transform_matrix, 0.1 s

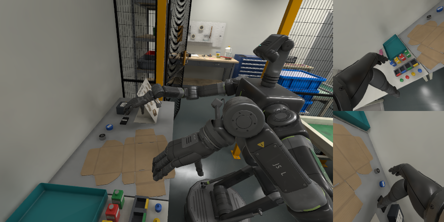R 691 -126 1009, 35 -22 -91, 84 50 20, 96, tips 15 -12 123, 21 106 124, 4 106 125, -13 107 122, -28 104 102. L 416 439 1183, 0 0 -100, -100 0 0, 96, tips 15 12 123, 21 -106 124, 4 -106 125, -13 -107 122, -28 -104 102. Base. Camera 451 715 1523, 3 -87 -49, -100 -6 5
right matrix: -0.409 0.843 0.349 0.691 0.839 0.498 -0.218 -0.126 -0.358 0.204 -0.911 1.009; gripper: 0.096; thumb: 0.015 -0.012 0.123; index: 0.021 0.106 0.124; middle: 0.004 0.106 0.125; ring: -0.013 0.107 0.122; little: -0.028 0.104 0.102
left matrix: 0.000 -1.000 -0.001 0.416 -1.000 0.000 -0.003 0.439 0.003 0.001 -1.000 1.183; gripper: 0.096; thumb: 0.015 0.012 0.123; index: 0.021 -0.106 0.124; middle: 0.004 -0.106 0.125; ring: -0.013 -0.107 0.122; little: -0.028 -0.104 0.102
base: 0.000 0.000 0.000

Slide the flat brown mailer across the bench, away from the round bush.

right matrix: -0.345 0.933 0.099 0.663 0.927 0.355 -0.118 -0.142 -0.146 0.051 -0.988 0.978
